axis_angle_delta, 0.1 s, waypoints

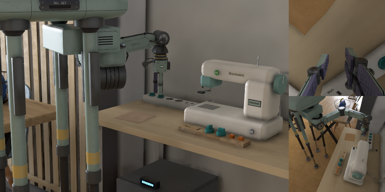R 656 334 102, 1 2 -100, 35 94 2, 30. Base. Camera -487 -1468 589, 49 84 -24, 86 -51 1

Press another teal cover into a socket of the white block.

position: -3.5 -6.0 0.0; rotation: -0.56 0.45 0.70 1.2
base: 0.0 0.0 0.0
